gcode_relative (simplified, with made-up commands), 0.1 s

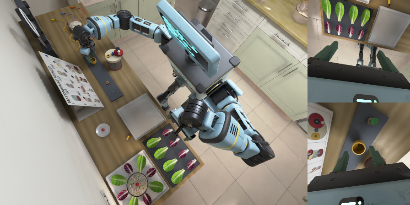R 525 -519 944, 0 0 -100, -77 -63 0, 58. L 413 240 1183, 0 0 -100, 0 -100 0, 110. Base. Camera 641 256 1819, -30 -26 -92, -81 58 10

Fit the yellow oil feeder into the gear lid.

G4 P0
